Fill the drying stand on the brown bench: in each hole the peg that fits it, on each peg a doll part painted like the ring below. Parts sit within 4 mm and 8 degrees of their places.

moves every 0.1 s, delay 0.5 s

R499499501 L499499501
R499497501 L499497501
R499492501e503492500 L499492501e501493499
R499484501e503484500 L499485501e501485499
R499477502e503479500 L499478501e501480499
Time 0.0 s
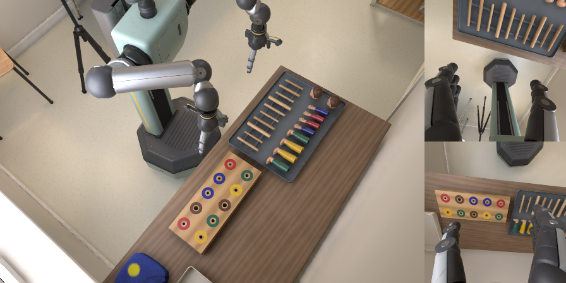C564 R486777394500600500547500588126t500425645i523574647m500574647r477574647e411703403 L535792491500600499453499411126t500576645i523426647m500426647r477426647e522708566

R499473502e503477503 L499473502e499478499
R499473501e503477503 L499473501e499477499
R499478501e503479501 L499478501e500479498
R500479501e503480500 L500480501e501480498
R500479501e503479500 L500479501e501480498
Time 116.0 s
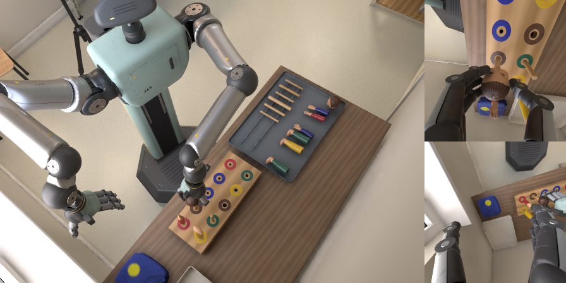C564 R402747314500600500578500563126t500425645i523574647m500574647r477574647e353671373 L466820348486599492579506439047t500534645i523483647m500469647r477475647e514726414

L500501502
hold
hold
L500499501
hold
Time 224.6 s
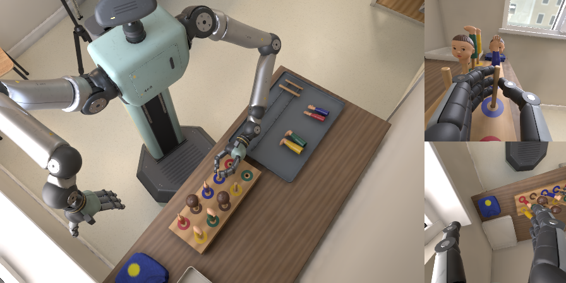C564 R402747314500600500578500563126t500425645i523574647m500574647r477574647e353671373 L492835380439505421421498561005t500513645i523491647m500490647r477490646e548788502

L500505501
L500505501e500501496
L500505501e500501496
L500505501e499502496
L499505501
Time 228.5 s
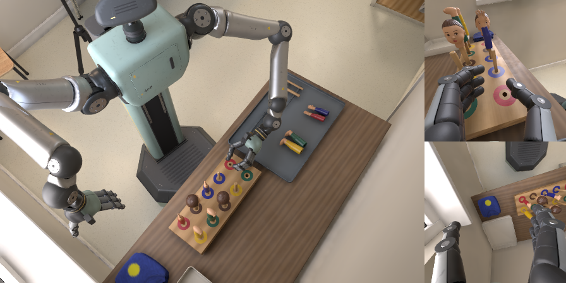C564 R402747315500600500578500563126t500425645i523574647m500574647r477574647e353671373 L509839393428536441445522580040t500529645i523472647m500472647r477472647e559767502

L525497510503511485500
L525498510503511484500
L524498509503511485500
L524499509503511485500
L525499509503511484500
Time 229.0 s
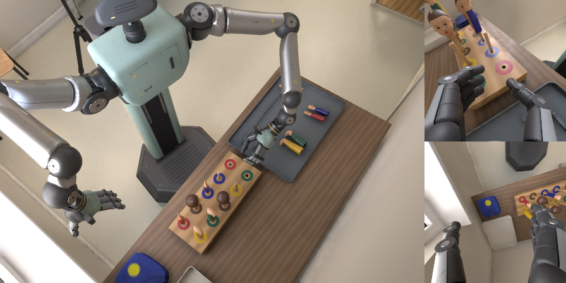C564 R402747315500600500578500563126t500425645i523574647m500574647r477574647e353671373 L525838400432561458473532591040t500529645i523472647m500472647r477472647e562755498

L525500509503511484500
L525501509503511484500e502483484
L525501509503511484500
L524501509503510485500
L524503509503510485500
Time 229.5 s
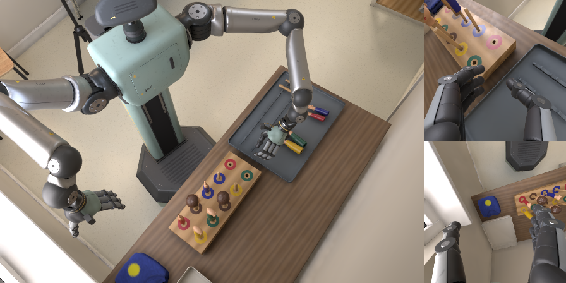C564 R402747315500600500578500563126t500425645i523574647m500574647r477574647e352671373 L538838404444578472498532595040t500529645i523472647m500472647r477472647e564746491

L524504509502511484500
L524505509502511485500
L524506509503510485500
L523507508503510484500
L522508508503510484500e499494490
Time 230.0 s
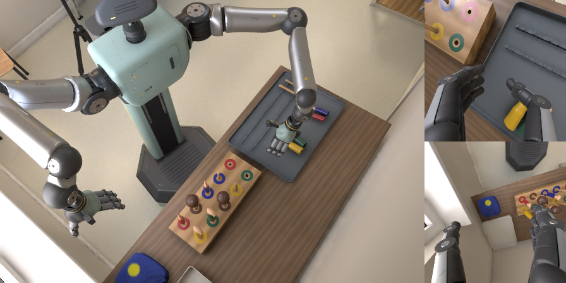C564 R402747315500600500578500563126t500425645i523574647m500574647r477574647e353671373 L554839409467594487528523593040t500529645i523472647m500472647r477472647e564739485

L519509508502510486500
L515510507502509488500
L510508506501506490500
L507506504501504493500
L504503503
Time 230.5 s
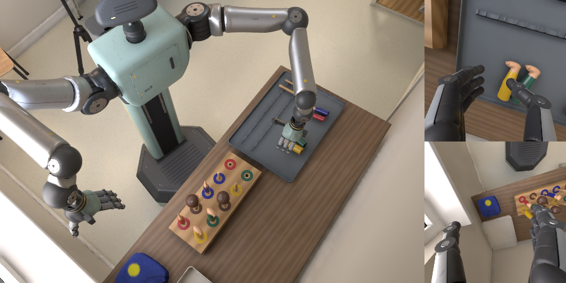C564 R402747315500600500578500563126t500425645i523574647m500574647r477574647e353671373 L568843413494600494551508586040t500529645i523472647m500472647r477472647e563736482

L501501501500501498500
L500500501
hold
hold
L503506498499503501500
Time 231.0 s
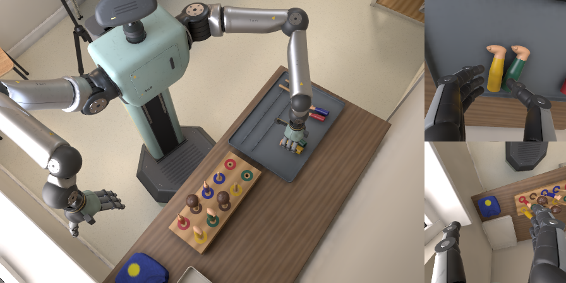C564 R402747315500600500578500563126t500425645i523574647m500574647r477574647e353671373 L574847415508600496560498580040t500529645i523472647m500472647r477472647e563736481

L506514496498505502500
Re503500497 L505516497e500517498
L501516500499501501500
L500511501
L499506501
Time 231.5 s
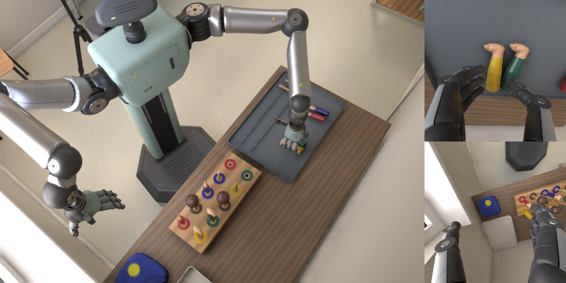C564 R402747315500600500578500563126t500425645i523574647m500574647r477574647e353671373 L574848415509599496562498578040t500529645i523472647m500472647r477472647e563737480

L499502501
hold
hold
Lt500499500i500502500m500502500r500502500
Lt500495500i500505500m500505500r500505500
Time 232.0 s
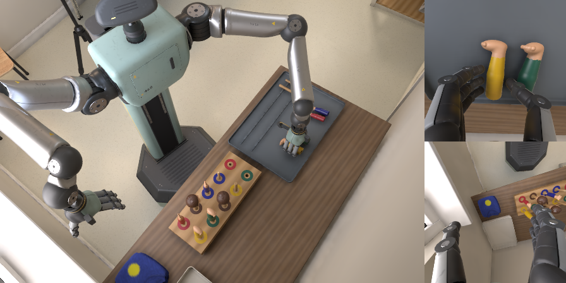C564 R403747315500600500578500563126t500425645i523574647m500574647r477574647e352671373 L576855414507600494564500577039t500529645i523472647m500472647r477472647e563742480

hold
Li500505500m500505500r500505500
Lt500495500i500505500m500505500r500505500
Lt500498500i500505500m500505500r500505500
Lt500501500i500505500m500501500r500501500
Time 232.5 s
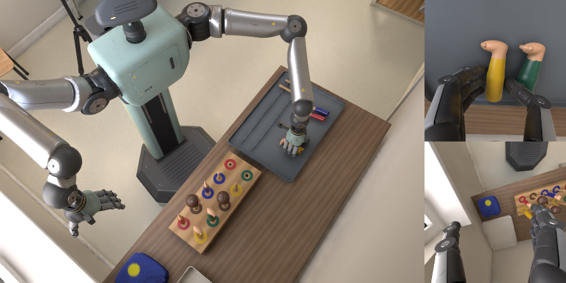C564 R402747315500600500578500563126t500425645i523574647m500574647r477574647e352671373 L576856414507600494564500577037t500528645i523474647m500474647r477474647e563742480

Lt500497499i500501499m500502499r500502499
Lt500491498i500503499m500504499r500504499
Lt500485495i500504498m500506498r500507498
Lt500484495i500506498m500507498r500507498
L499496501i500507498m500508498r500508498
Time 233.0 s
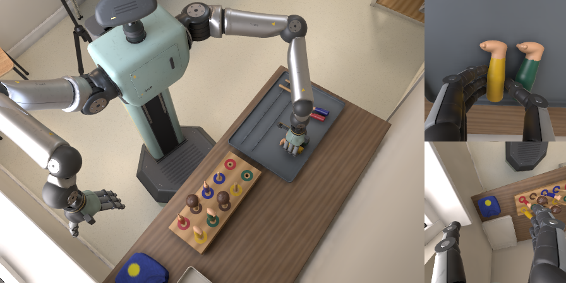C564 R402747315500600500578500563126t500425645i523574647m500574647r477574647e352671373 L576856414507600494564500577029t500525645i523480647m500479647r477478647e563742480

L499492501
L500487501
L500485501
L499488500
L499495500
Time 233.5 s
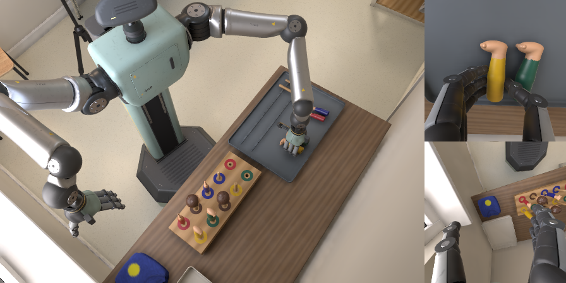C564 R402747315500600500578500563126t500425645i523574647m500574647r477574647e352671373 L576855414507600494564500577027t500523645i523480646m500479647r477479647e563742480

hold
hold
hold
hold
L496493498499497504500
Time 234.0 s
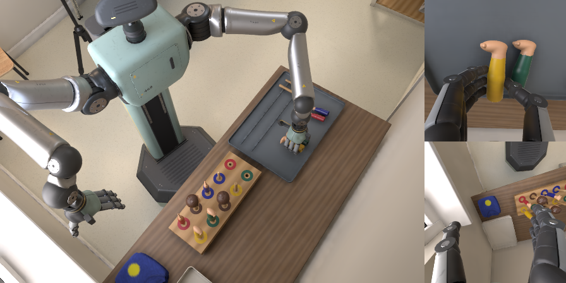C564 R402747315500600500578500563126t500425645i523574647m500574647r477574647e352671373 L576850414507600494564500577027t500523645i523480646m500479647r477479647e563740482

L493487495499494509500
L489483492498491513500
L485483489498490515500
L484483488498490516500
L482483487497490517500
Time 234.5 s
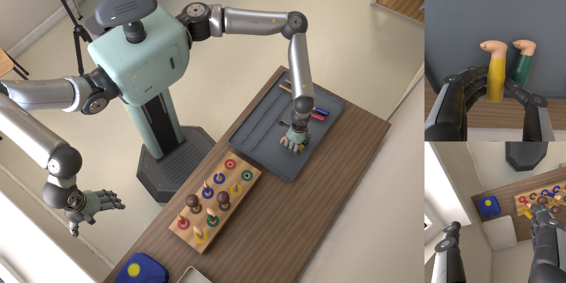C564 R402747315500600500578500563126t500425645i523574647m500574647r477574647e352671373 L575848413503600493562503579027t500523645i523480646m500479647r477479647e563740482

L481485487497489516500
L481486487498489516500
L481487487498490516500e498503495
L480487486497490516500
L480488487497490516500
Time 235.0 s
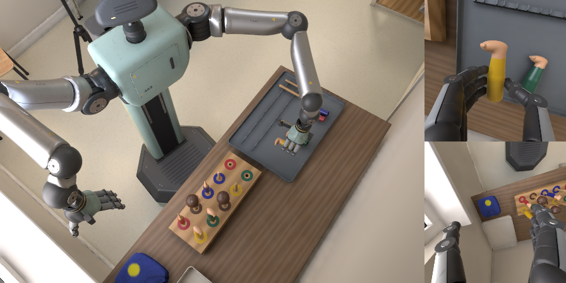C564 R402747314500600500578500563126t500425645i523574647m500574647r477574647e352671373 L567840407479597489545520587027t500523645i523480646m500479647r477479647e563740481

L480489487498490515500
L479489487498490516500
L479489486497489516500
L479489486497489516500
L479489487497490516500
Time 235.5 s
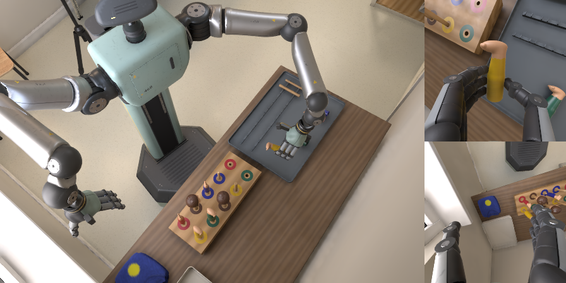C564 R402747314500600500578500563126t500425645i523574647m500574647r477574647e352671373 L555833400454586479519533593027t500523645i523480646m500479647r477479647e563742481

L479490487497490516500
L478491487497489516500
L478491487497490516500
L478490486497490516500
L477491486497489516500
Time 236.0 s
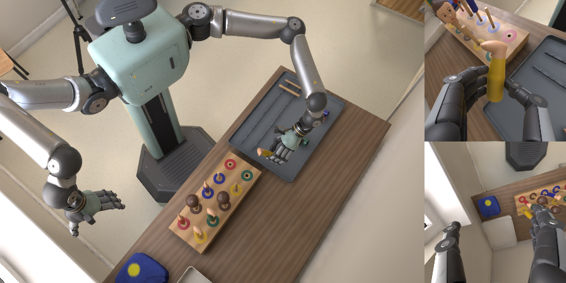C564 R402747315500600500578500563126t500425645i523574647m500574647r477574647e352671373 L544828392436569465490537592027t500523645i523480646m500479647r477479647e563750484

L478492486497489516500e494521512
L478492486497489516500
L478492485497489516500
L476494485497489517500
L476494484497490516500
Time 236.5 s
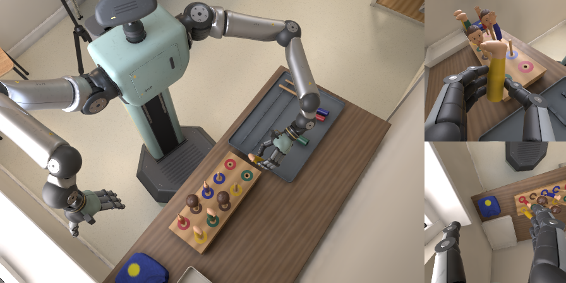C564 R402747315500600500578500563126t500425645i523574647m500574647r477574647e352671373 L530822383427544448459532585027t500523645i523480646m500479647r477479647e561761491

L478496484497489516500
L479497484497489516500
L480500485497490514500
L484501487497491513500
L489502490498493510500
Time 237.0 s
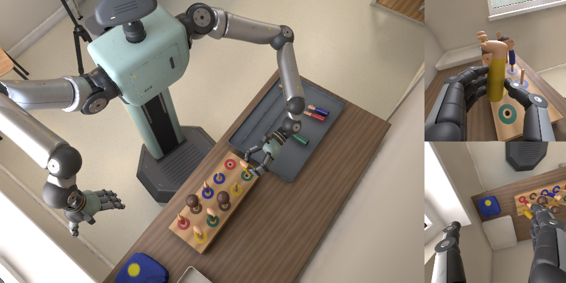C564 R402747315500600500578500563126t500425645i523574647m500574647r477574647e352671372 L519819375428522434437520575027t500523645i523480646m500479647r477479647e556774496

L493502494499495507500
L496501497
L498501499499499501500
hold
L499500501
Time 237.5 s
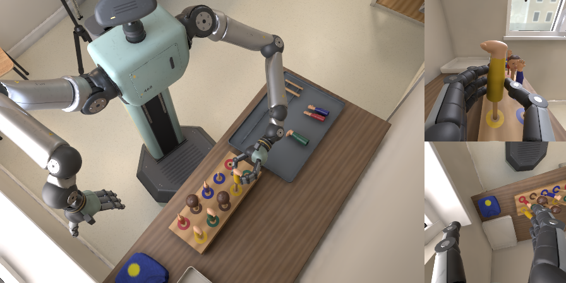C564 R402747314500600500578500563126t500425645i523574647m500574647r477574647e352671372 L510819367438502422422504562027t500523645i523480646m500479647r477479647e548788498

hold
hold
L499501501
L499503502e502499498
L500504502
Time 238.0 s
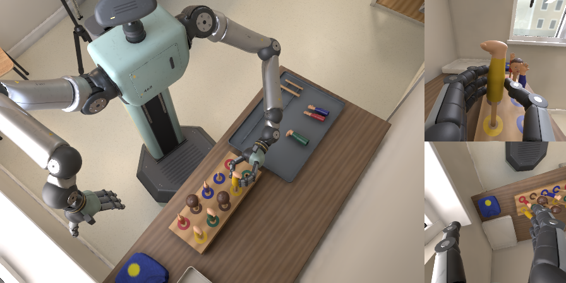C564 R402747314500600500578500563126t500425645i523574647m500574647r477574647e352671372 L509819366439500421421503561027t500523645i523480646m500479647r477479647e547790498

L500504502
L499504501
hold
L500501501
L500502501
hold
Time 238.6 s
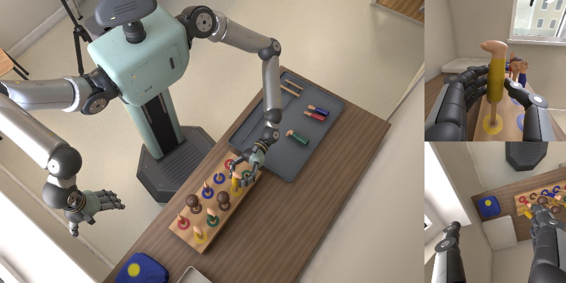C564 R402747314500600500578500563126t500425645i523574647m500574647r477574647e353672373 L509821366439500421421503561027t500523645i523480646m500479647r477479647e547790497

L500501501
L500502501
L499504501
L499505501
L500504501
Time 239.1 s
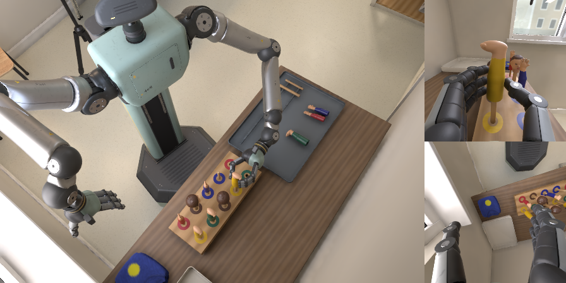C564 R402747314500600500578500563126t500425645i523574647m500574647r477574647e353672373 L509823366439500421421503561027t500523645i523480646m500479647r477479647e547791497

L500504501
L499505501
L499505501
L499505501
L499505502
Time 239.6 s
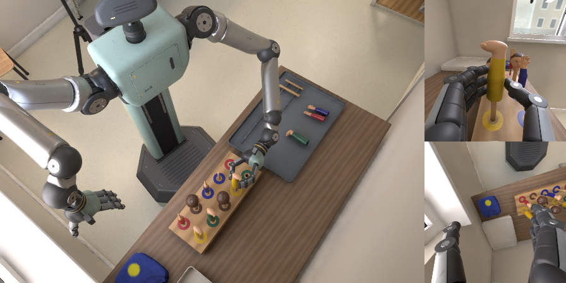C564 R402747314500600500578500563126t500425645i523574647m500574647r477574647e353672373 L509825366439500421421503561027t500523645i523480646m500479647r477479647e546791496

L500505501
L500503501
hold
hold
L500501501
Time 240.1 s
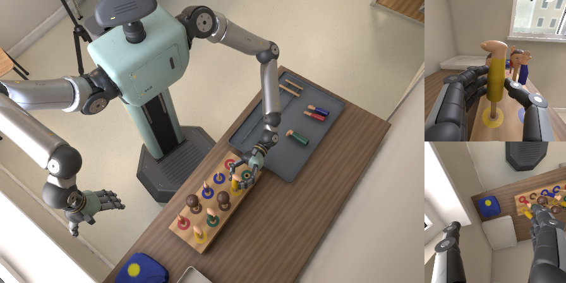C564 R402747314500600500578500563126t500425645i523574647m500574647r477574647e353672373 L509828366439500421421503561027t500523645i523480646m500479647r477479647e545793496

hold
Lt500492498i500504499m500504499r500505499
Lt500499500i500501500m500501500r500501500
Lt500501500i500499500m500499500r500499500
hold
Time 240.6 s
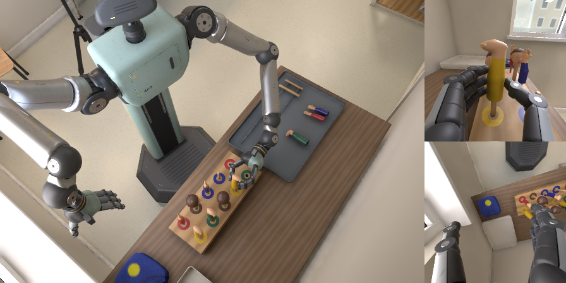C564 R402747315500600500578500563126t500425645i523574647m500574647r477574647e353672373 L509829366439500421421503561027t500523645i523480646m500479647r477479647e545793495

Lt500501500i500499500m500499500r500499500
Li500499500m500499500r500499500
Lt500504500i500495500m500496500r500495500
Lt500507500i500492500m500494500r500494500
hold
Lt500503500i500496500
hold
Lt500499500
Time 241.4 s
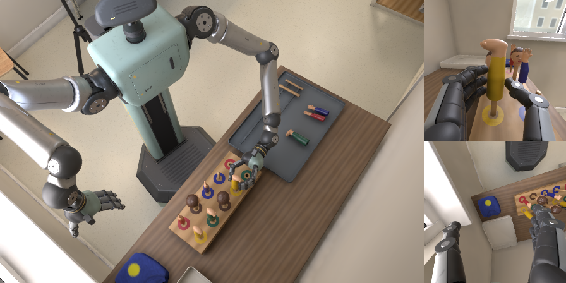C564 R402747314500600500578500563126t500425645i523574647m500574647r477574647e353672373 L509829366439500421421503561032t500526645i523478647m500477647r477476647e545793495

L501499503t500501500i500498500m500498500r500498500
L505499508500501499500
L510498514501503496500
L515497520501505491500
L521497525502507487500
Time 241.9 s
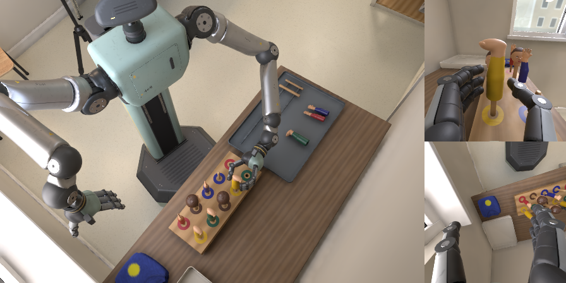C564 R402747314500600500578500563126t500425645i523574647m500574647r477574647e353671373 L509829366439500421421503561042t500531645i523471647m500471647r477471647e545793495

L526497530503509485500
L529496533503510484500t500496500i500504500m500504500r500504500
L530496534503510483500t500494500i500505500m500506500r500506500e518462506
L531497533503510483500i500506500
L532497533503510483500t500497499i500501499m500502499r500502499
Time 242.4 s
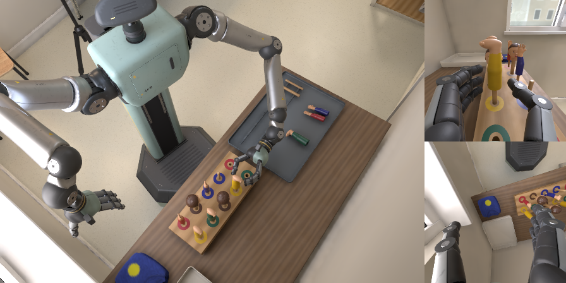C564 R402747315500600500578500563126t500425645i523574647m500574647r477574647e353672373 L517829376434511426427513567045t500532645i523469647m500470647r477470647e550785499

L530499532503510484500t500493498i500504499m500504499r500504499
L531499532503510483500t500499500i500501500m500501500r500501500
L532501532504510483500t500495499i500503500m500503500r500503500
L531501532504510483500t500501500i500501500m500500501r500500501
L531501531503510483500t500501500r500499500
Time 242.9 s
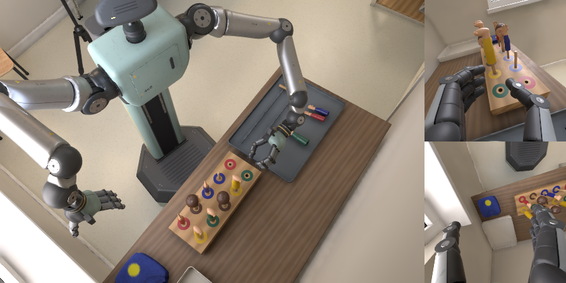C564 R402747315500600500578500563126t500425645i523574647m500574647r477574647e353671373 L535828393429536439447530580034t500527645i523474646m500475647r477475647e558767504

L530503531503510483500t500502501m500499500r500499500e505477495
L530504531504510483500
L531504531504510483500
L530505530504510483500
L531505531503510483500
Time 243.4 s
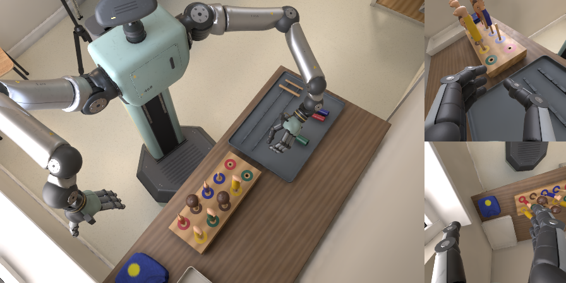C564 R403747315500600500578500563126t500425645i523574647m500574647r477574647e353671373 L553829410435560454473539588030t500525644i523477646m500477647r477476647e562753505

L530506530503510483500
L530507531503510482500
L529508530504510483500
L529509530504509483500
L529509529503509483500
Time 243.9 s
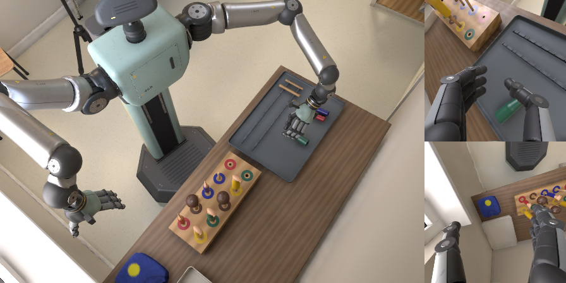C564 R403747315500600500578500563126t500425645i523574647m500574647r477574647e352671373 L571832427450580468502538592032t500526645i523477646m500476647r477476647e563744505

L529510530503510483500e497496510
L529511531503510483500e498496511
L528513530503509483500e497497512
L526513527503508484500e496501512
L522513524503508485500e495504512
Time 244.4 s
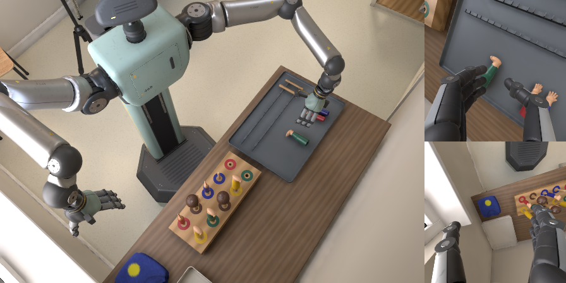C564 R403747315500600500578500563126t500425645i523574647m500574647r477574647e352671373 L588838443473594479530529591032t500526645i523477646m500476647r477476647e562741510

L518511520502507487500e497503511
L513509514501505490500
L507506509501503494500
L503503504500502497500
L501501502
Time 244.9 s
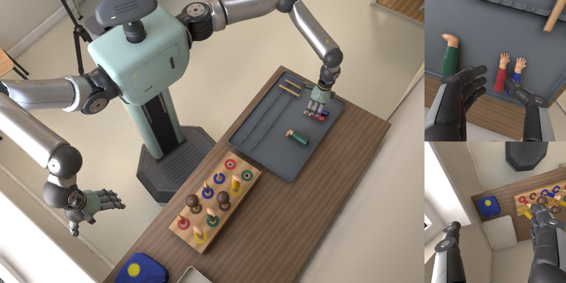C564 R403747315500600500578500563126t500425645i523574647m500574647r477574647e353672373 L603845456497599485549514586032t500526645i523477646m500476647r477476647e560741517

L499499501500500499500
hold
hold
L499499501
L502501501
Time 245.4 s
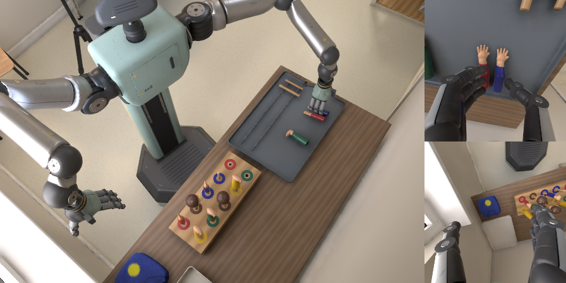C564 R403747315500600500578500563126t500425645i523574647m500574647r477574647e353671372 L608848461506599486555508583032t500526645i523477646m500476647r477476647e559742520

L507504500499502499500
L509506499499504498500
L508508500499503498500
L506511500499502499500
L502514501
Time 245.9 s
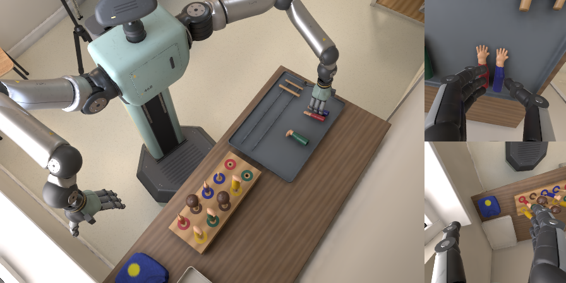C564 R403747315500600500578500563126t500425645i523574647m500574647r477574647e352671372 L609848461507599486555508583032t500526645i523477646m500476647r477476647e559742520

L499513500
L498509500
L499504500
Lt500498500m500501500r500502500
Lt500495500i500504500m500505500r500505500
